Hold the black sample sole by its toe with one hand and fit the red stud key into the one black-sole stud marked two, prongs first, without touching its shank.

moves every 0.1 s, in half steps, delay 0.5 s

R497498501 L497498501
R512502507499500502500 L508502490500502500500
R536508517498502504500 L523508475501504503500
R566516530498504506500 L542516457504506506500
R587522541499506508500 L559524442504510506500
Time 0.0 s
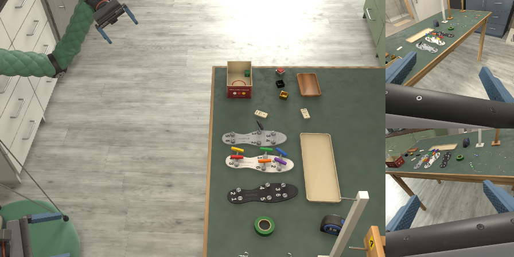C549 R407743375587534535537502407110e279811314 L424733573557527422419533452110e319818632

R588522544498504510500 L561526439504510506500
R581520540498504510500 L556524443504508506500e561494469
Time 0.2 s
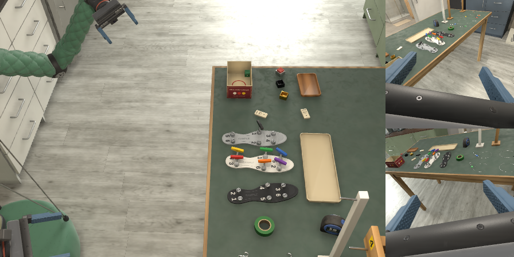C549 R407743375587534535537502407110e279811314 L424733573557528422419533452110e319818632

R571516537497504507500e582438476 L550518447504508506500e560494467
R570516536497504507500e583450487 L548518448504508506500
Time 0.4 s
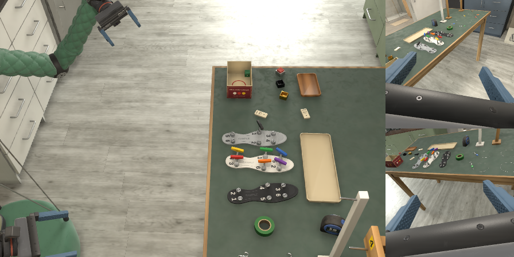C549 R412744378587536534536502407110e282809312 L427735569555529422417532454110e321818631

R568516535499504508500e590482512 L547518450504508506500
R571518537499504508500 L551522450504508506500
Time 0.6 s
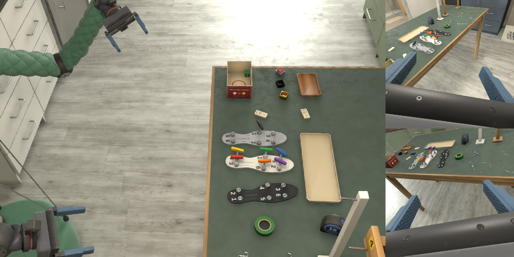C549 R423747383586539532534503406110e291804308 L435738562551532420415530458110e327817630

R581518540497504507500 L557522446504510506500
R587520545497504507500 L561524439504510506500
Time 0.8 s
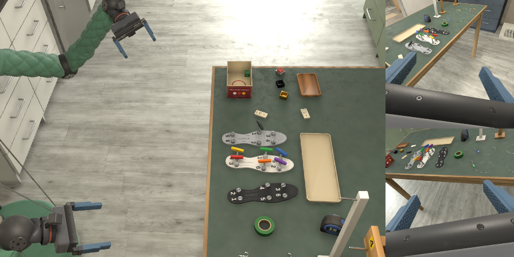C549 R432750387585543530532503405110e301798306 L441741556547534419413529461110e333816627

R598524552498506510500 L568528431504510506500
R606526553497506512500 L572530426506512507500
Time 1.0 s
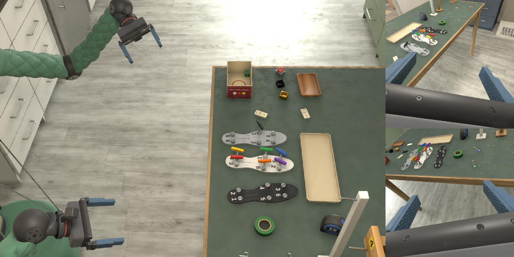C549 R441753391584546528530503405110e314792305 L448744549543537418410527465110e342814622

R608526554497506512500 L575530425505512509500
R607526556497506512500e611508586 L575530425505512509500
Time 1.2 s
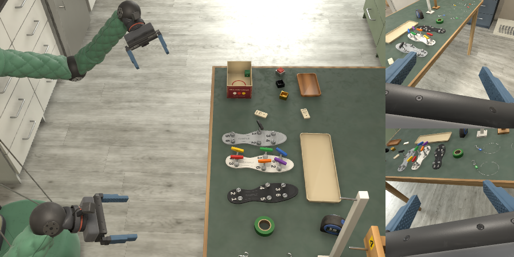C549 R448755394583548526529503404110e319792306 L452746545540539417409526468110e345814620

R603524554498506510500e602494578 L571530428506512507500
R605522555498506510500e600492583 L572528426506512507500
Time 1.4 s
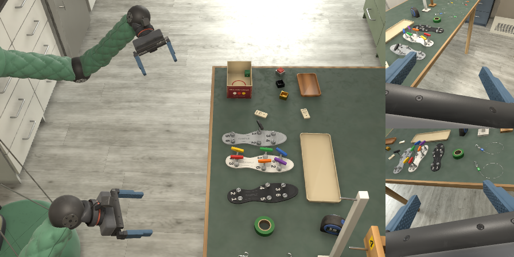C549 R461758400582552524526503403110e336796316 L462750535534542416406523473110e355811613

R610526557497506512500 L578530422507512509500
R610528557497506512500 L579530425507510509500
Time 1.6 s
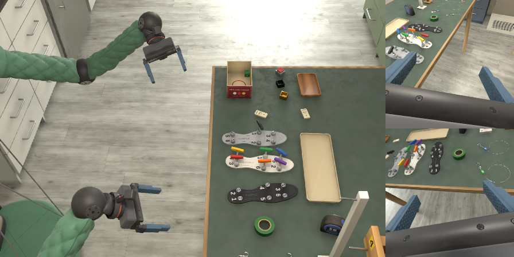C549 R473762405580557521524503403110e348798325 L471753527529545415404521479110e363808607

R609526557495506511500 L577530426506510507500
R610526557495506511500 L576530421506512507500
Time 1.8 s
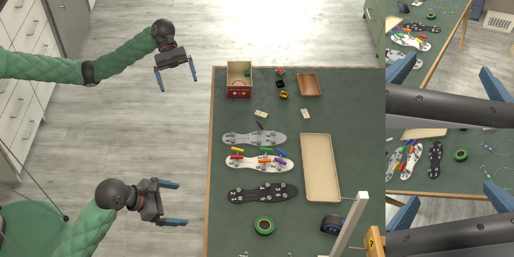C549 R482764410578560520522503403110e354798329 L477756521524546415403518482110e367807603

R610524557497506512500 L577528424505512509500
R605526555498506510500 L574528427505510509500
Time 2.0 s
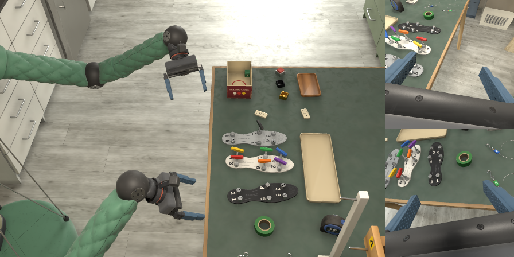C549 R494768415576563517520503402110e364797337 L485760512518549415402516488110e374804596

R602524556496506509500 L569526429506510507500
R590520549496506509500 L560522441507508505500
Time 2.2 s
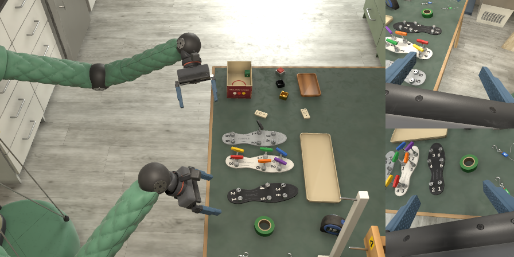C549 R509772422572568514517502401110e378794351 L496765502512552415401512494110e385797584

R577514543499506508500 L551518452505508504500
R564512538500504506500 L541514459503506503500
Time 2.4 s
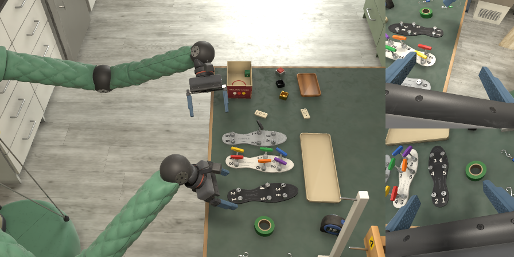C549 R518775427570570512515502401110e383793356 L503767496507554416400509498110e388793579

R552512531498502504500e541448563 L534512466503504503500
R544508525498502504500e535448556 L528510470503504503500
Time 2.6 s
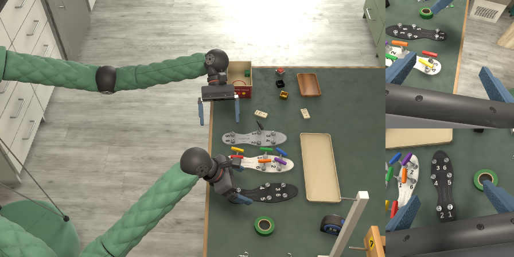C549 R530778432567573510513502401110e391789366 L511771487501555417400506502110e395786570

R533504518498504504500 L521506476
R515500515 L508502490502500501500
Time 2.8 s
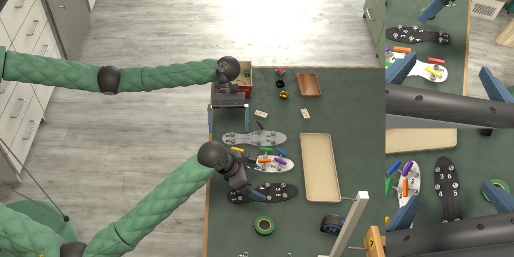C549 R540781437565576507511501401110e398784376 L518774481497557418400503506110e400779561

hold
R497496503
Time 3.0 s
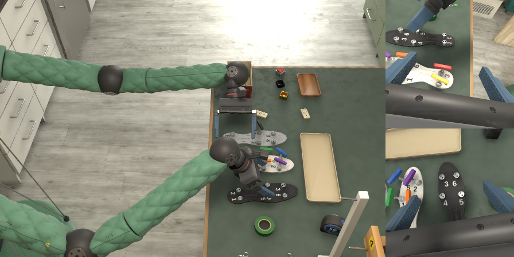C549 R548783441562578506509500400110e404777385 L523776476493558419400501509110e405768550

hold
hold
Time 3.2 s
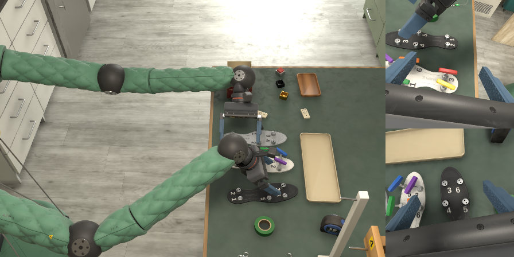C549 R552784443561579505508500400110e405774387 L526777473491558419401500511110e406765547

hold
R496494505
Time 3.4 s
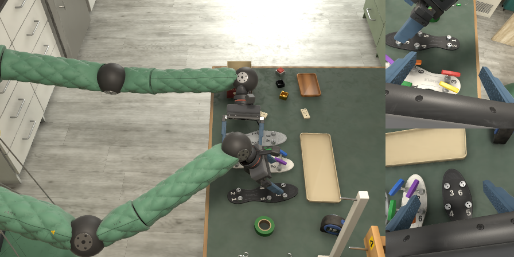C549 R553784443561579504507500400110e407772390 L527777473491559420401499511110e407761544

R496492505
hold
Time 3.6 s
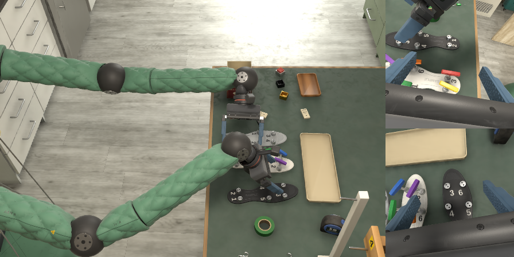C549 R553784443561579505508500400110e407772390 L527777473491559420401500510110e407761544

hold
hold
R508508501500500500460 L490504498503500499460
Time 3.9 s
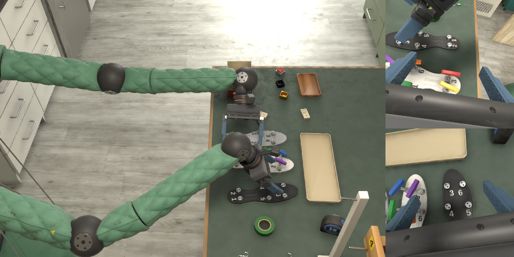C549 R553784443561579505508500400110e407772390 L527777473491559420401500510110e407761544

R523524501500498500460 L487514495505500498460
R536538502500498500464 L485524494507498499460
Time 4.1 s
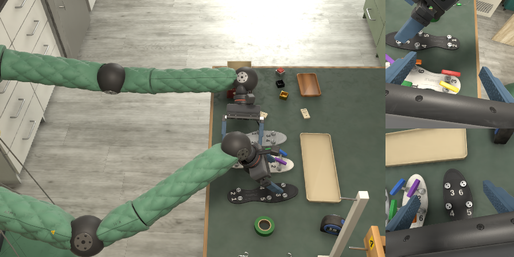C549 R553784444561579505508500400110e407772390 L527777473491559420401500510110e407761544

R543546501 L486528492509498499464
R539542499 L485528494509498499500
R531536498 L487522495507498499500
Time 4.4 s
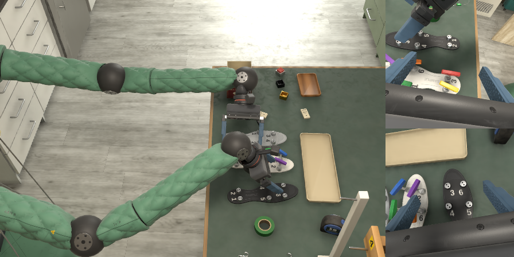C549 R553784444561579505508500400110e407772390 L527777473491559420401500510110e407761544

R522524500 L489514495505498498500
R514514502 L491508496
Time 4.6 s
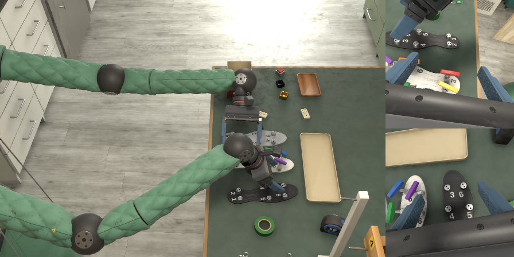C549 R556787444561579505508500400082e408771393 L526779472492560421401500510093e407763545

R506502500 L494504500502500501500
L495498502
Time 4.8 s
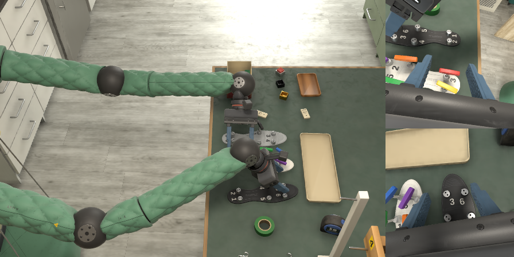C549 R561792444561579505509500400069e409770397 L525783471493563423400500510057e406766545

R496496500
hold
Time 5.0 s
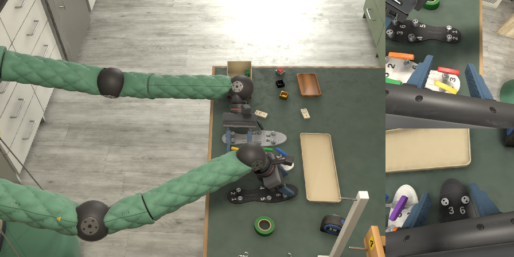C549 R565797443561579505509500400068e410768401 L524786470493565425400500509057e405768546

L497498501
R497502503 L496506500
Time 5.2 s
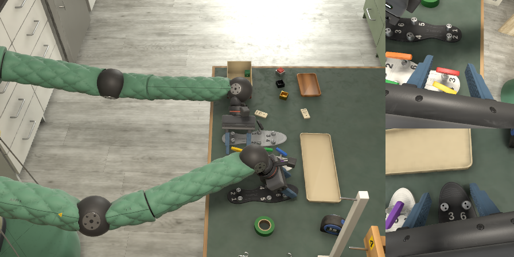C549 R567799443561579505508500400068e411766404 L523788469494566426400500508057e405770546

R495510502 L495514502
R495514502 L496516505
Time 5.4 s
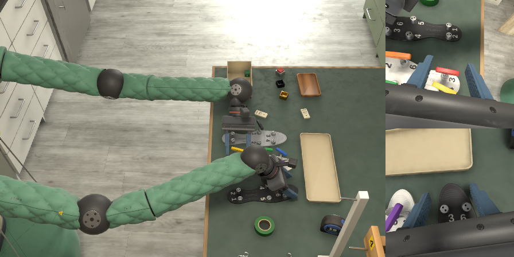C549 R567799444561579505509500400068e411766404 L523788469494567426400500509057e405769545

R498510499 L497512503
R497508501 L495510502
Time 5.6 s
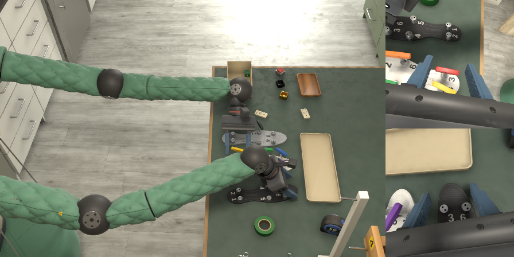C549 R567799443561579505508500400068e411766404 L523788469494567426400500508057e405769545

R496506500 L495508502
L497504503
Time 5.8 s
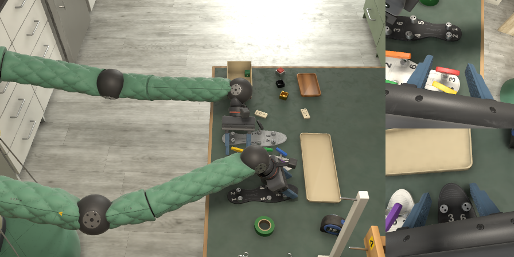C549 R567800443561579505508500400068e411766404 L523788469493567426400500509057e405770545

R496498500
hold
